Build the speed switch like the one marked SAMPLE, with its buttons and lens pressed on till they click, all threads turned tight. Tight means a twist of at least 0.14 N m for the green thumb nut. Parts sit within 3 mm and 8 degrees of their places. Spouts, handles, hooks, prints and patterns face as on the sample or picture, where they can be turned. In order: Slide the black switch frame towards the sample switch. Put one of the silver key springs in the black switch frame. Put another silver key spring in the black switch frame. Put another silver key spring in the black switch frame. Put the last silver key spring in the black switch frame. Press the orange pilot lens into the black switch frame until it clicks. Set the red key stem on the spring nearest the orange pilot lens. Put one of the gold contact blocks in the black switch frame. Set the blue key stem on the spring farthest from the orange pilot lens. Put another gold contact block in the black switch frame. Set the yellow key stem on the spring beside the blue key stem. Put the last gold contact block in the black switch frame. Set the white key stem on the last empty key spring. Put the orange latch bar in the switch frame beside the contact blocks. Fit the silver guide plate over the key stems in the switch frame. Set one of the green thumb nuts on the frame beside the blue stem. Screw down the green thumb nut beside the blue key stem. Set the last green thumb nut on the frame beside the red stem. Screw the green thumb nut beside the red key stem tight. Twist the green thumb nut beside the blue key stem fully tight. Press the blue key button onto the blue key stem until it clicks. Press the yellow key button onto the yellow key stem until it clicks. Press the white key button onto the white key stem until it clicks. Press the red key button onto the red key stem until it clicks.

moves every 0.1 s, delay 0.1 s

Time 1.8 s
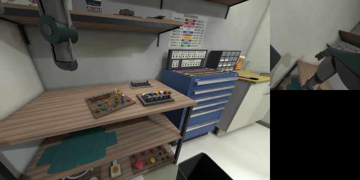C523 R472490275453588511417452529096t515488623i521606624m504606625e557539253

hold
R500499500
R500496500e500497500
R500493500e501493500
R500490500e501489500
R500486500e501486500
R500483500e501482500
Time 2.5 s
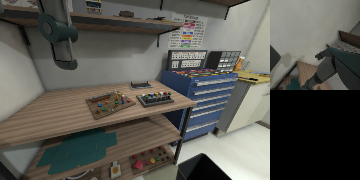C523 R472490275453588511417452529096t515488623i521606624m504606625e557539253

R500480500e500480500
R500477500e497479501
R500474500e493478502
R500475500e493478502
R500478500e498479501
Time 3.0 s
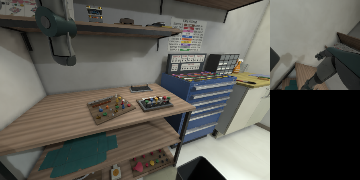C523 R472489275453588511417452529096t515488623i521606624m504606625e555539254

R500480500e502480499
R500479500e500479500
R500480500e501480500
R500480500e501480500
R501479500e499479500
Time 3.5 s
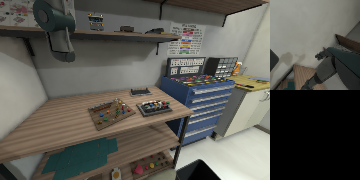C523 R472489275453588511417452529096t515488623i521606624m504606625e555539254

R500480500e500480500
R500481500e502480500
R500481500e502480499
R500479500e499479500
R500479500e499479500
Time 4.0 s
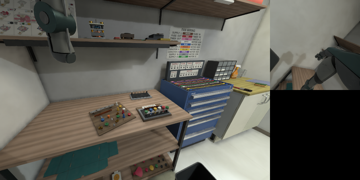C523 R472489275453588511417452529096t515488623i521606624m504606625e555539254

R500480500e501480500
R501480500e502480500
R500478500e499479500
R500479500e500479500
R500480500e501480500
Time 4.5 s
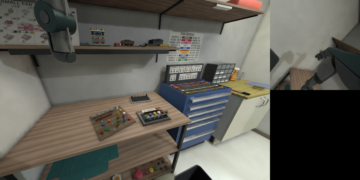C523 R472489275453588511417452530096t515488623i521606624m504606625e554539254

R501481500e502480499
R500479500e499480500
R500479500e499479500
R500479500e499479500
R500480500e501480500
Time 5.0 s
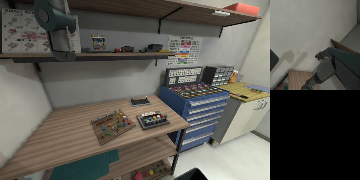C523 R472489275453588511417452530096t515488623i521606624m504606625e554539254

R500480500e500480500
R500481500e501480500
R500480500e501480500
R500479500e499479500
R500479500e500479500
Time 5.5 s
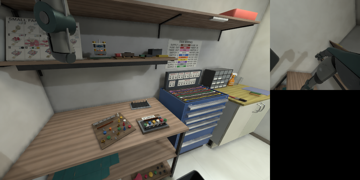C523 R472489275453588511417452529096t515488623i521606624m504606625e555539254

R500480500e501480500
R500480500e501480500
R500480500e500480500
R500480500e500480500
R500480500e501480500
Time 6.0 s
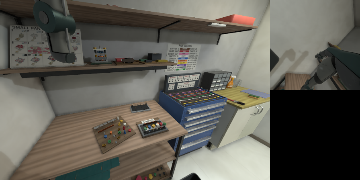C523 R472489275453588511417452529096t515488623i521606624m504606625e555539254

R500481500e503480499
R500483500e506480498
R501486500e509482497
R501489500e506487498
R500492500e501492500
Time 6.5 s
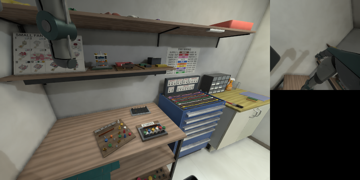C523 R472490275453588511417452530096t515488623i521606624m504606625e557539253

hold
hold
hold
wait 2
B500500503
B500500511
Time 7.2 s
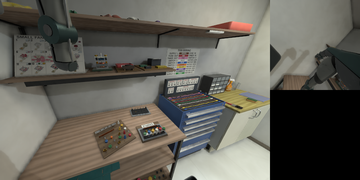C523 R472491275453588511417452529096t515488623i521606624m504606625e557539253

B500500522
B500500532
B500500542
B500500550
B500500558
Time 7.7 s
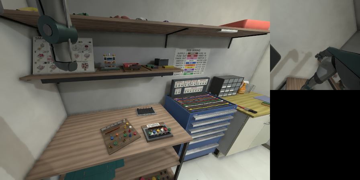C523 R472491275453588511417452529096t515488623i521606624m504606625e557540253

B500500564
B500500570
R500500499 B500500575
B500500577
B500500579
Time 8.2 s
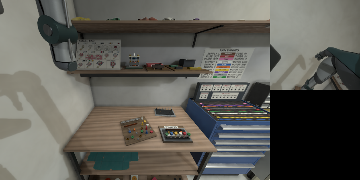C523 R472491275453588511417452529096t515488623i521606624m504606625e557539253

R500499500500500500500 B500500580
B500500580
B500500578
B500500574
B500500569
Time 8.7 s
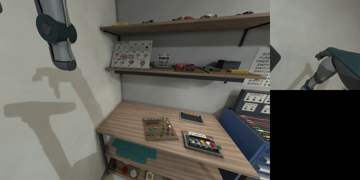C523 R472490274453588510417452529096t515488623i521606624m504606625e557539253

B500500563
B500500556
B500500548
B500500538
B500500529
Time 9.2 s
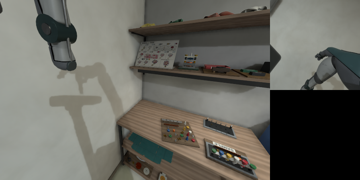C523 R472490274453588510417452529096t515488623i521606624m504606625e557539254

B500500520
R501500501 B500500510
B501500499
B505500487
B509500475
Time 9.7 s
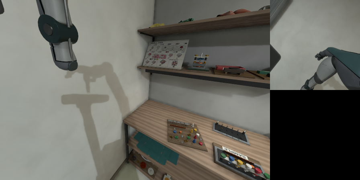C523 R472490275453588511417452529096t515488623i521606624m504606625e557539254

B513500465
R500500501500500500500 B516499455
B520499446
R501500502 B523499439
B526498433
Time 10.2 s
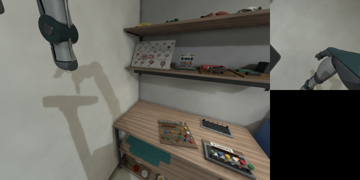C523 R472490275453588511417452529096t515488623i521606624m504606625e557539254

B527498426
B528498424
B529498423
B530498422
B529498423
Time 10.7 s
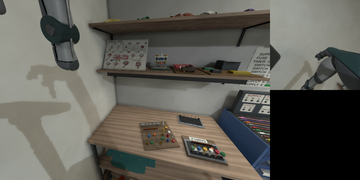C523 R472490275453588511417452530096t515488623i521606624m504606625e557539254

B528498425
B526498431
B524498438
B521499445
B518499453
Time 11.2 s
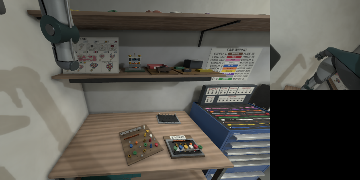C523 R472490275453588511417452530096t515488623i521606624m504606625e557539254

R500500499 B515499461
R500500499 B511499471
B506499483
hold
hold
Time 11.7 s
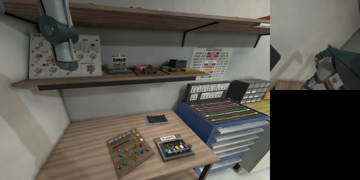C523 R472491275453588511417452530096t515488623i521606624m504606625e557539253

hold
hold
B500500500
Ri499500500m500491500
Ri497500500m500470494
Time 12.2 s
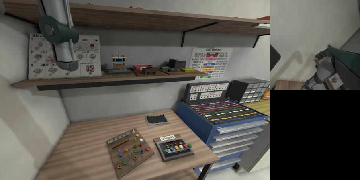C523 R472491275453588511417452530096t515488623i521606624m504606625e557539253

Ri495500500m501447474
Ri495500500m502449453
Rm502469457
Rm501490474
hold
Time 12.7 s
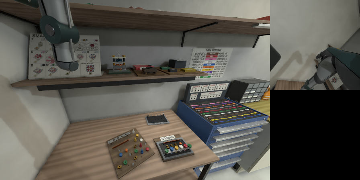C523 R472491275453588511417452530072t515488623i515605624m506545579e557539253

Rm500499497
hold
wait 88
R492505507500502499500t500505502i500490502
R483511515500504498500t500512502i500483502
R474518525499506497500t500512501i500484501
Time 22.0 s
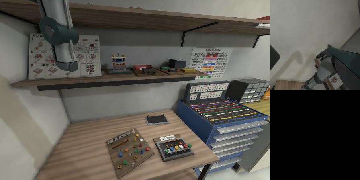C523 R471491276454588511417453530070t515488623i515603624m506543574e557539253

R469522532499507497500t500512500i500489500
R470526536499507497500i500489500
R473528538499508497500i500488500
R477530539499508497500t500502498i500489500
R480532540499508497500t500509500i500495500
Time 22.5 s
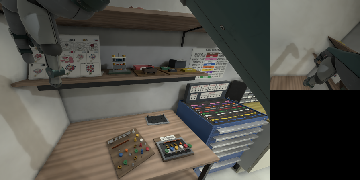C523 R456504293461591515419459542043t515504625i515580626m506543574e551539253

R483533541499508497500t500512500i500495500
R486534541499508497500t500511500
R490535541499507497500t500510500
R493537541499507496500t500506499i501490498m500500499
R496537540498508497500t500502500i499500500m500501500
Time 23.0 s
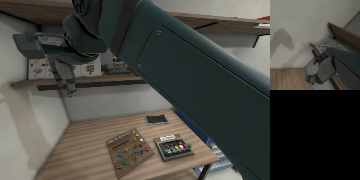C523 R447522314469593517424465554026t515517625i515572626m506543574e547538255

R499538540498508497500t500507499i500493499
R502539539499507497500t499501500i499505500m500500501
R505540538499507497500i500503500
R508540537498508497500
R511540536498508497500
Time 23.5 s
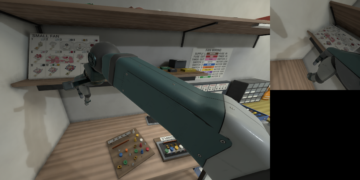C523 R447544335477596517430471565020t515522624i515570625m506543574e543538257

R514541534498507497500
R516542533498507497500
R518543531498507497500
R521543530498507497500
R523543527498507498500
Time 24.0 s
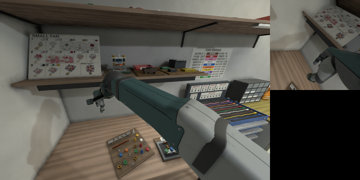C523 R454567352484598515438478575021t515521624i515572625m506543574e540538259

R525543525498507498500
R527543523497507497500
R528543521497507497500
R530543519498507498500
R532543516498507498500
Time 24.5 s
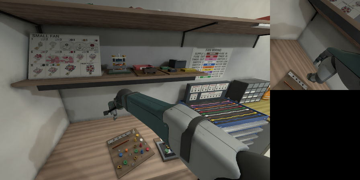C523 R467591365490599512448485584021t515521624i515572625m506543574e538538262

R533542513497507498500
R534542511497507498500
R535542508497507498500
R536542505497507498500
R537542502497507498500
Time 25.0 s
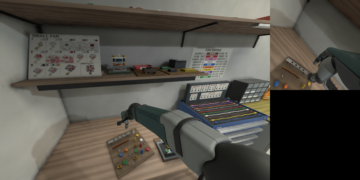C523 R484614371495600508459491591021t515521624i515572625m506543574e537538266

R538541499497507498500
R538539496497507498500
R536537494496507498500
R528529495497505499500
R520519497498504499500
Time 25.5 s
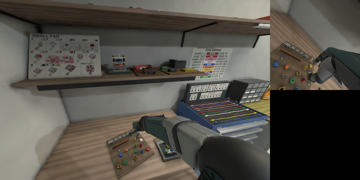C523 R503636369499600502472498596021t515521624i515572625m506543574e537539269

R512510498
R506504499
hold
R501500500
hold
hold
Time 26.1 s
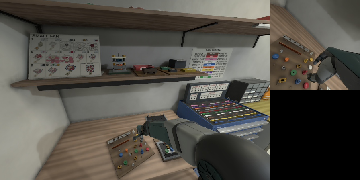C523 R508642368500600500475500597021t515521624i515572625m506543574e538539271

hold
R501489501
R504479505501501500500t500504500i500496500
R513481517503503500500t501509499i501492499m500500499
R522489530504505500500t500503500i499497500m500501500
R528499538504507500500t501511498i501489498m500500499
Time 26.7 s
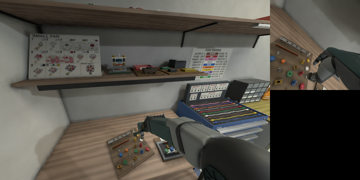C522 R511635372500600502477498597017t515525624i516569625m506543574e538538269

R531504539505507499500t500498500i500502500m500500501
R532506540506506499500t500498501i500502501
R532506540506506499500
R532507540506506499500
R532507540506505499500t500499500
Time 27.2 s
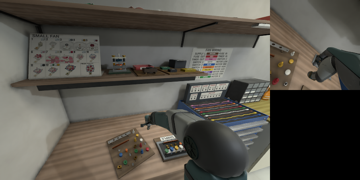C523 R526637393501599510489490599014t515526624i516568626m506543575e539542283

R531507540506505498500
R531507540506504498500
R532507540506504498500
R531506540506505499500
R531506540506504499500
